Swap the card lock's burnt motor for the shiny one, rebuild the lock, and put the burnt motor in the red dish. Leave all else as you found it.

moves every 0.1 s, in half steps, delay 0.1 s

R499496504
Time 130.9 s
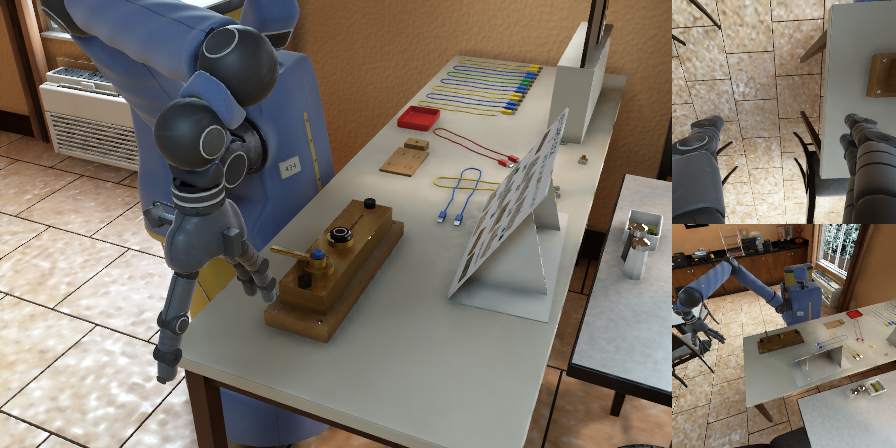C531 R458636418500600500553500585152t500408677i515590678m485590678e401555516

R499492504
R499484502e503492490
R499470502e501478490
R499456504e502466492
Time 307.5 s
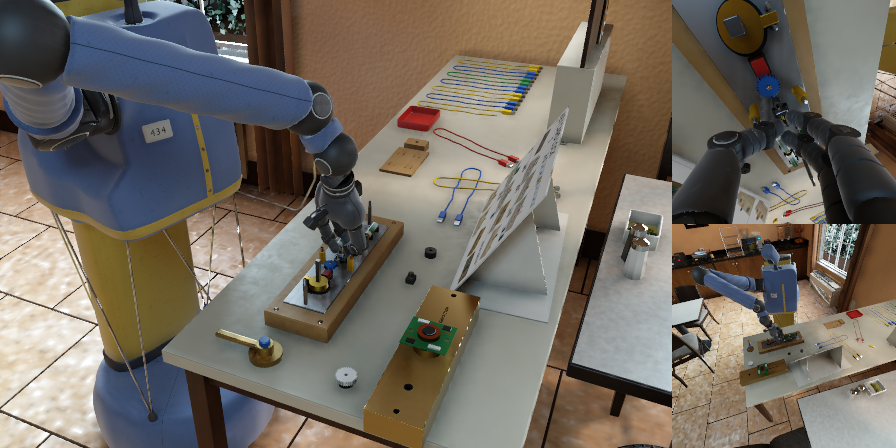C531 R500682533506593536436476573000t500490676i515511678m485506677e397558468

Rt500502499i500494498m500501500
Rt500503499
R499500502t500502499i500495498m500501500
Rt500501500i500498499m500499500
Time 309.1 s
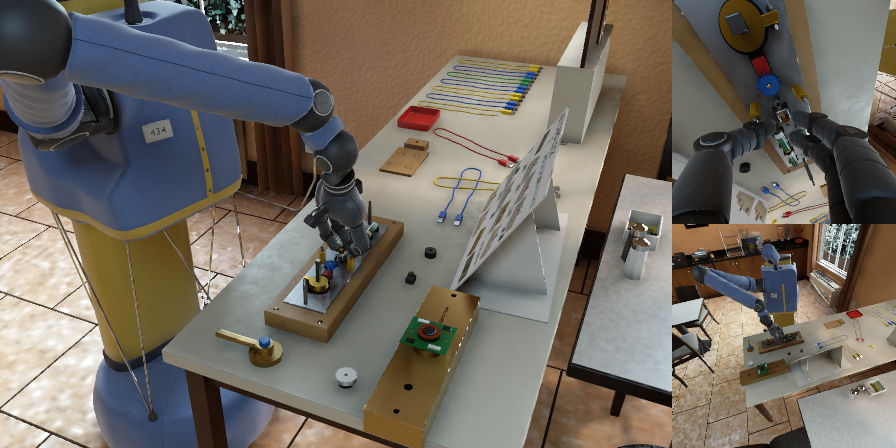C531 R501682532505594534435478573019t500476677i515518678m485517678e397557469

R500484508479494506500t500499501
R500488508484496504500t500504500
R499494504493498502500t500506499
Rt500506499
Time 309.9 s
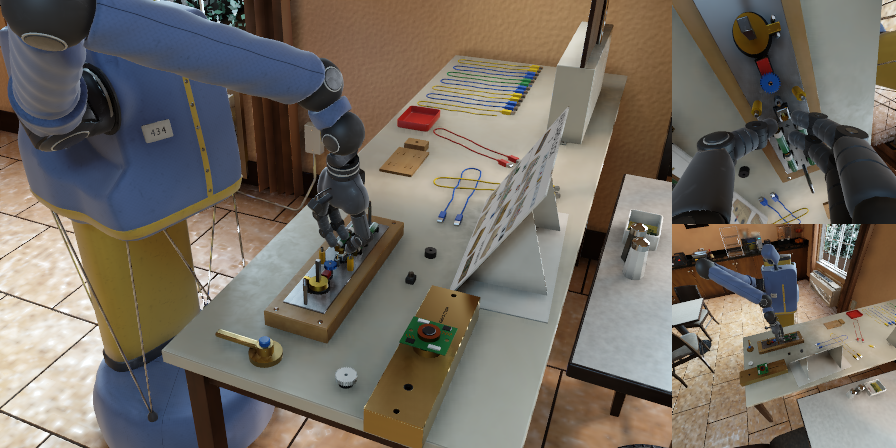C531 R500679533501597523433484573014t500480677i515518678m485517678e403549478

R500498506
hold
hold
hold
R501480504t500492500i500508500m500509500e494490505
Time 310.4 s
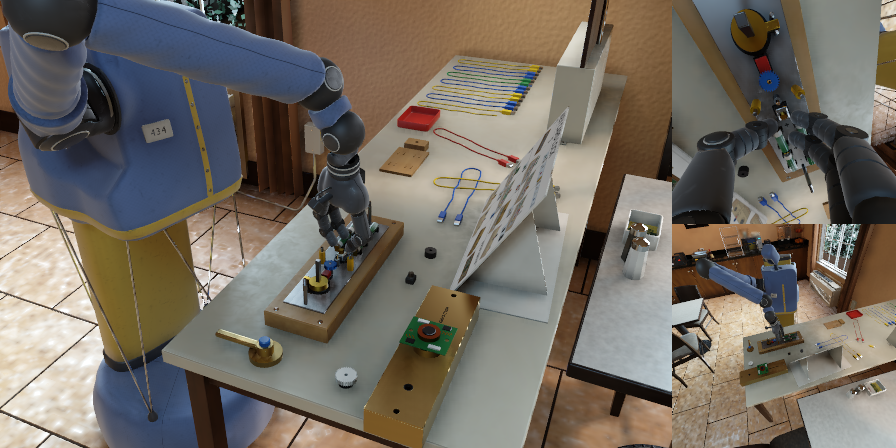C531 R500679533501597523433484573014t500481677i515518678m485517678e404549478

R501460502500498500500t500490500i500510500m500511500e490478514
R501442502496488505500
R502436494491476510500
R504448459485464514500
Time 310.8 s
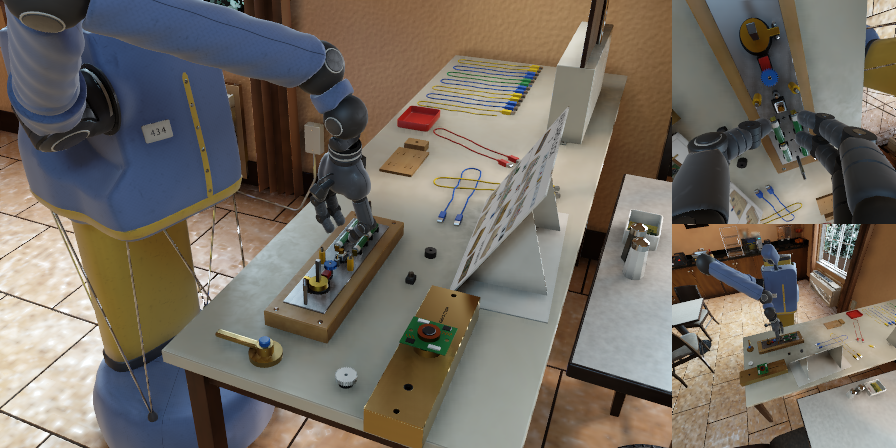C531 R500673533499598522431483570032t500472677i515526678m485526678e403543482

R503470421482456518500e550454576
R503486401480452517500e556486550
R501496394481454515500e553512525
R499500393479454513500e549510525
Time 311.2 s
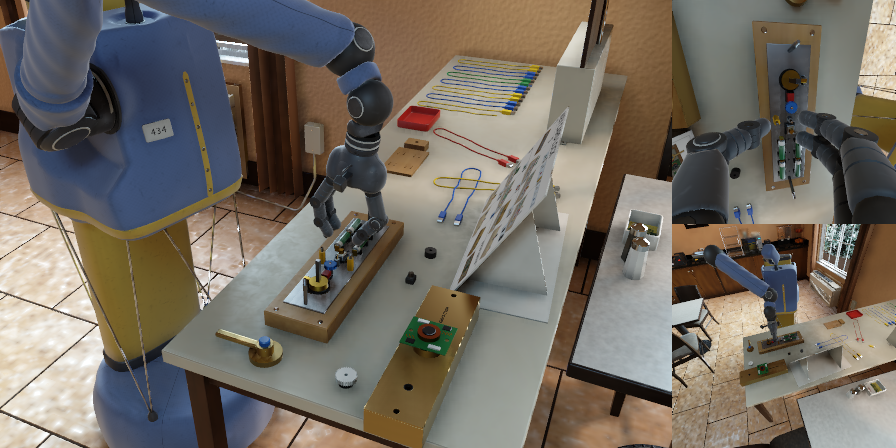C531 R501665516483598506413482545034t500471677i515528678m485528678e411535495

R498498395476454511500e543490544
R498496397472454508500e535484548
R498496395473454506500e521500521
R497498393474454505500e510504503
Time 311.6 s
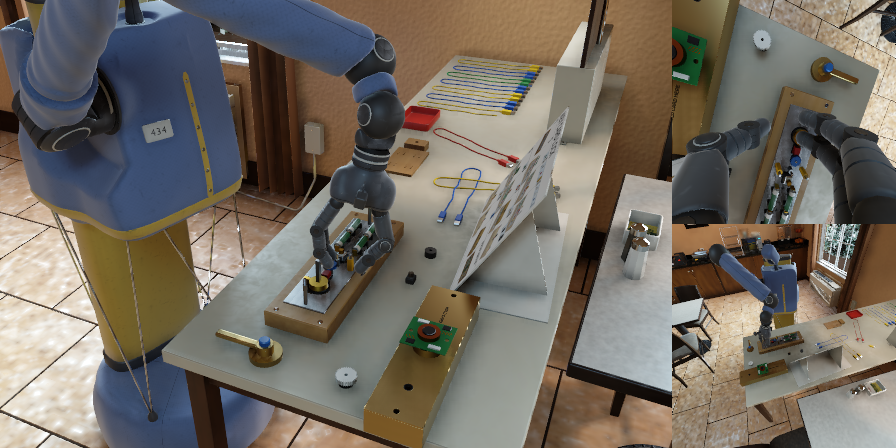C531 R500665492478596484403481517034t500471677i515528678m485528678e418534502

R496500390474454503500e499500498
R497498394473454500500e483508474
R495502398473454498500e471516458
R494526408473450494500e458536431
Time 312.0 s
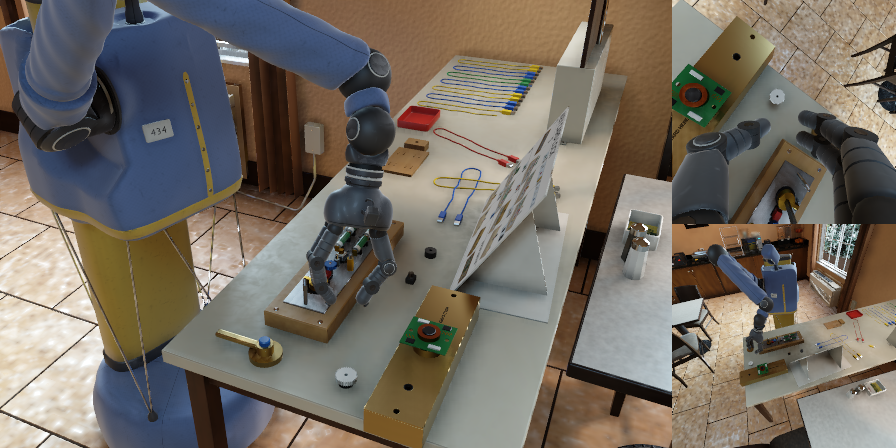C531 R500665471484592464402480491035t500471677i515528678m485528678e416534500

R495554427471448491500e450564403
R495576461474452490500e456582397
R495586488478458489500e470584412
R497574503485472493500e484580430
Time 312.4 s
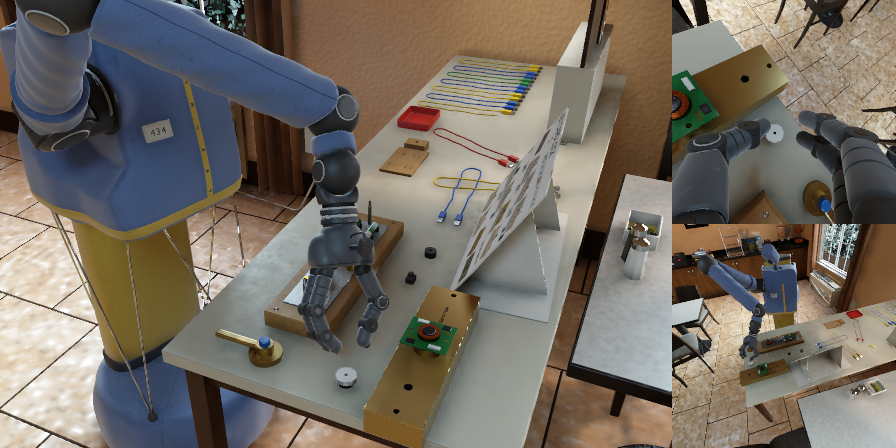C531 R500678455508583445412480458035t500471677i515528678m485528678e406545483

R498550506493486496500e493570448
R499526504e495546467
R499508502e498522485
hold
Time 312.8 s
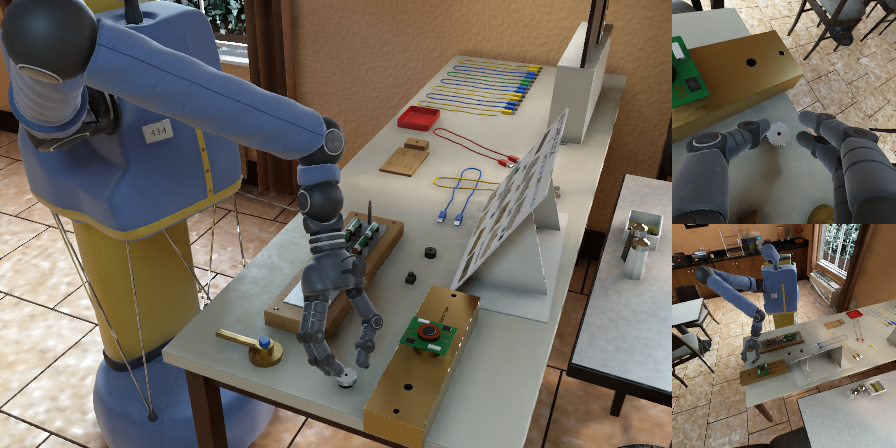C531 R500687455515580442415480450035t500471677i515528678m485528678e404557472

R499498502498500499500
R499498502
hold
hold
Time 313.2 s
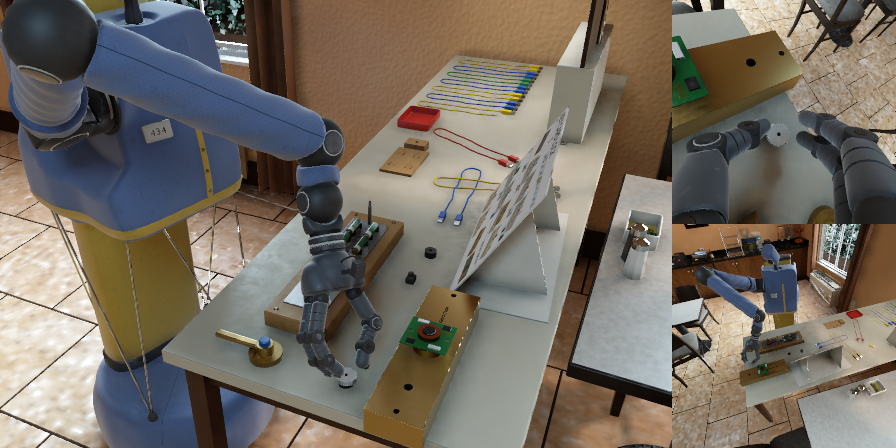C531 R500687454515580441415480451035t500471677i515528678m485528678e404558472

hold
R499496502
R498496499
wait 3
R501512504
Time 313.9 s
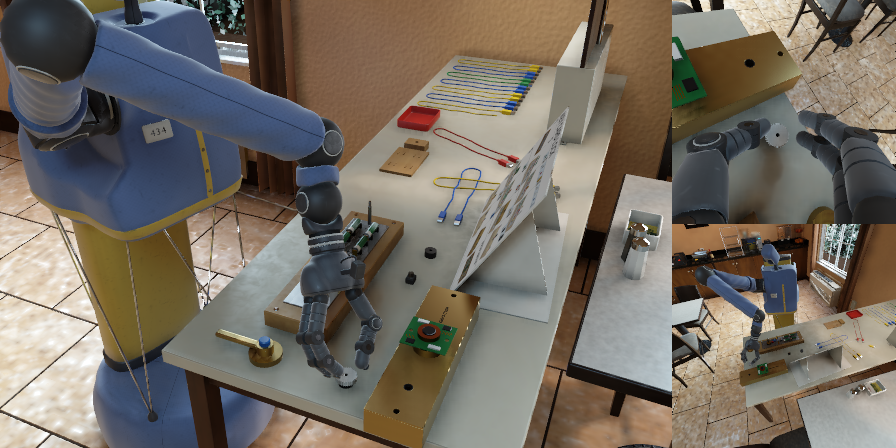C531 R499687454515580441415480451035t500471677i515528678m485528678e404558472

R501526504
R501530502
R501520502
R499506504
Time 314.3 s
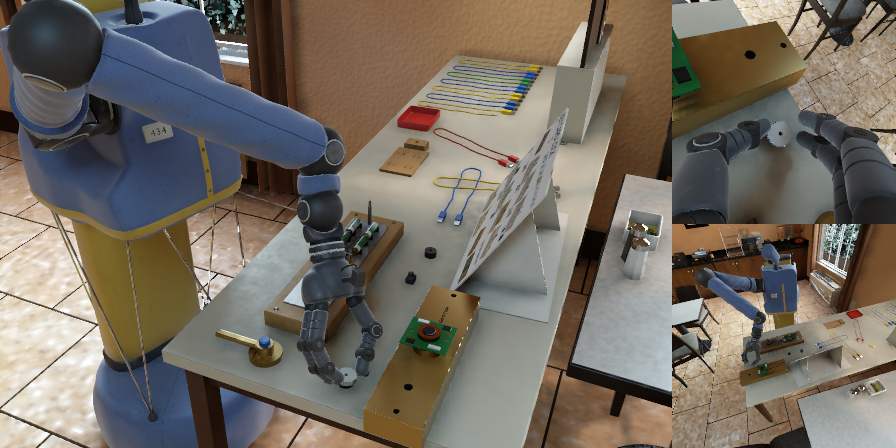C531 R500692454515580442415480451035t500471677i515528678m485528678e406561471

hold
hold
Rt500505500i500495500m500496500
Rm500495500
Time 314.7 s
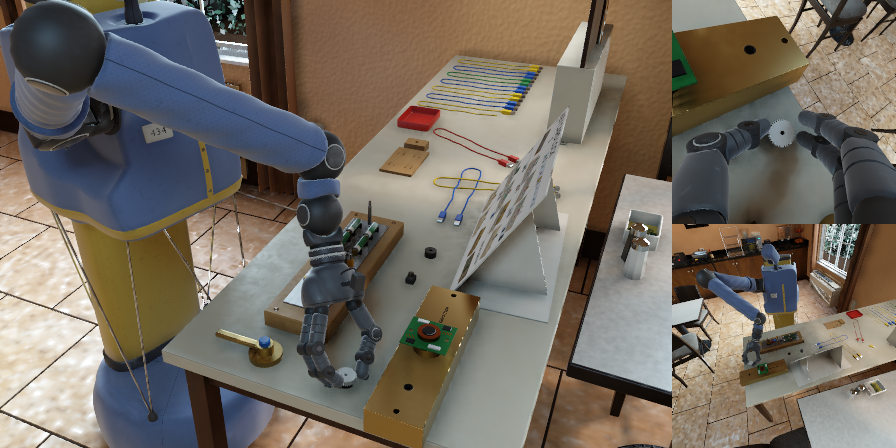C531 R500693454515580441415480451035t500471677i515528678m485528678e406561471

Rt500505500i500495500m500495500
Rt500501500i500494500m500499500
Ri500495500
Ri500494500
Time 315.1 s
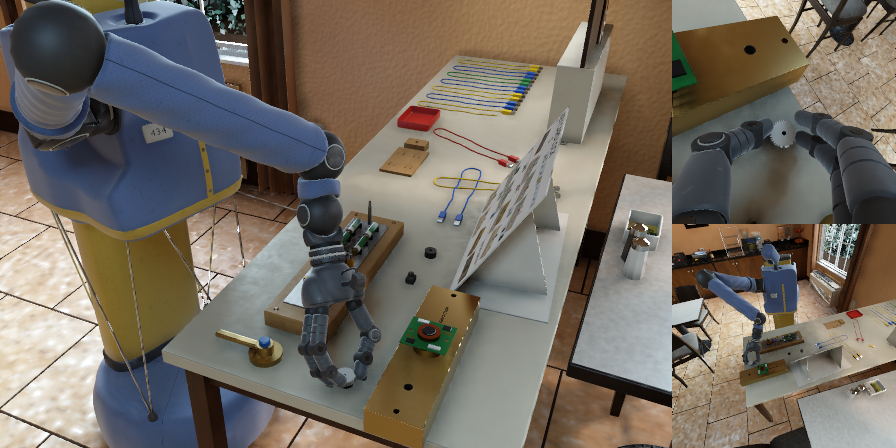C531 R500693454515580441415480451027t500474677i515522678m485525679e406561471

Ri500494500
Ri500494500
Ri500494500
Ri500494500
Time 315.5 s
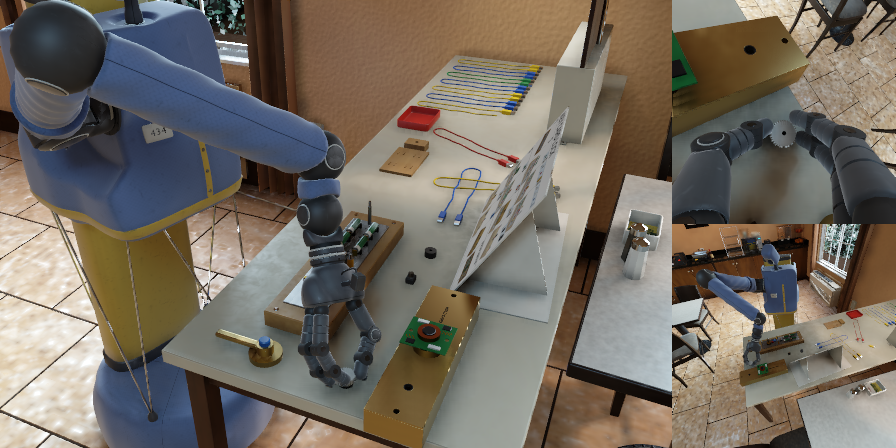C531 R500693454515580441415480451024t500474677i515515678m485526679e406561471

Ri500494500
Rt500503499i500499499m500498499
Rt500506498i500498498m500496498
Rt500507498i500498498m500494498
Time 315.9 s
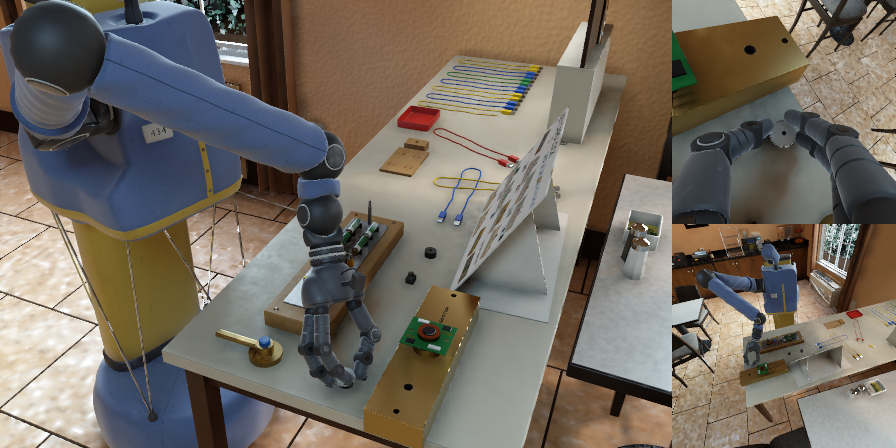C531 R500693454515580441415480451020t500474677i515509678m485526678e406561471

hold
hold
Rm500493499
hold
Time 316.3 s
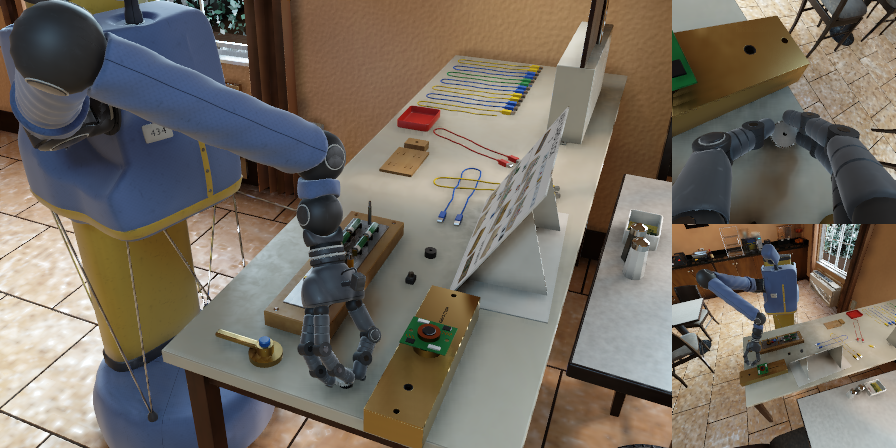C531 R500693454515580441415480451017t500477676i515507676m485526678e406561470

hold
R501484502
R501470502
R499456502
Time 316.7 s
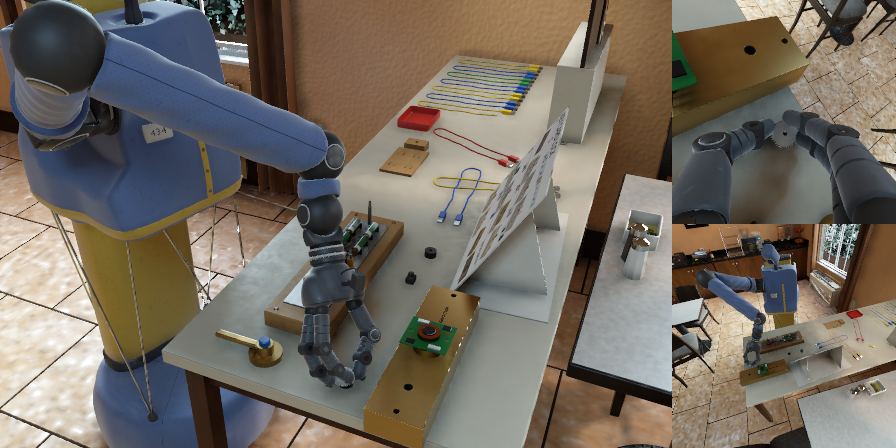C531 R500692454515580441415480451017t500477676i515507676m485526679e406561471

R499444502
R501424504e475462513
R500410513e473452519
R499414539e484454524
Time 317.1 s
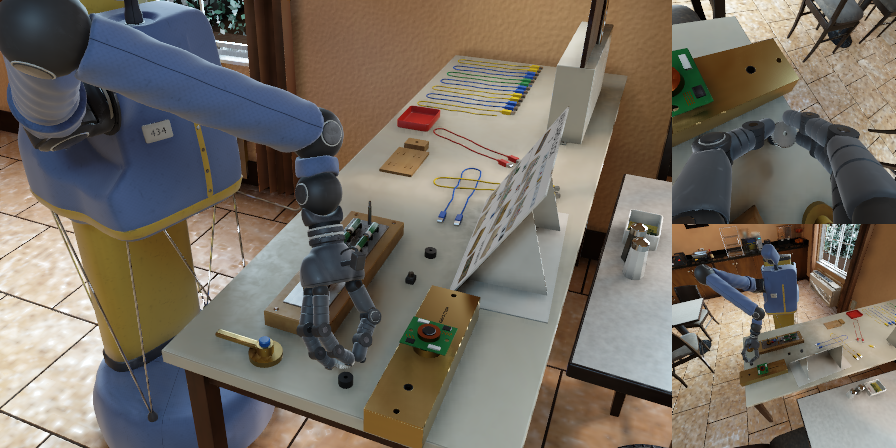C531 R500681454516580442415480451017t500477676i515507676m485526679e401554473

R499432566e501460532
R498462589e522470536
R498484604e537472543
R497496606e549454567
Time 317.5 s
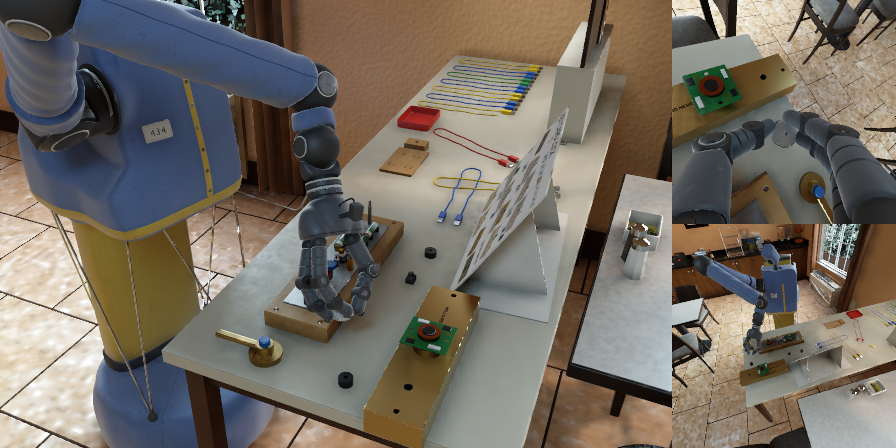C531 R499667467516580442415481450017t500477676i515507676m485526679e401545480

R495500607i500499500m500492498e551452574
R494498609e548468563
R497500608e546466570
R497500608e547458587
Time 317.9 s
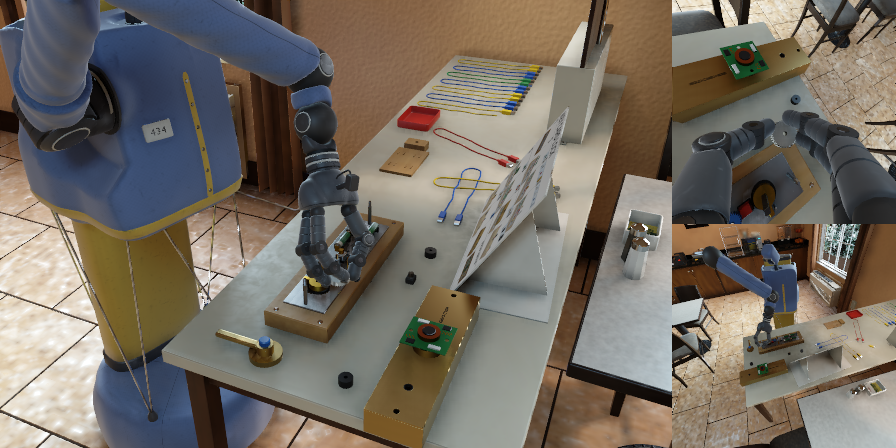C531 R498666490516579441415480451017t500477676i515507676m485526679e411535495

R496498610e545466580
R497498608e542482563
R496502603e539478577
R497520587e543478586
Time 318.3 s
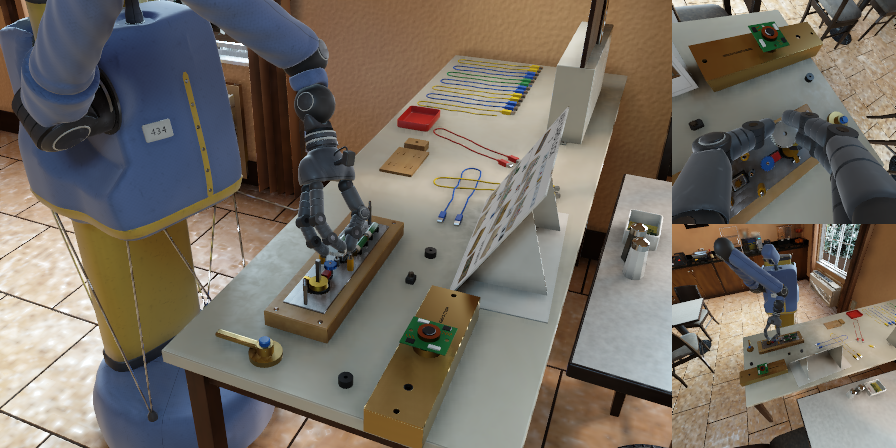C531 R497666513516579441415480451016t500477676i515506676m485526679e421527513

R497538570e548498563
R499544539e544520522
R500542513e532526497
R500532500
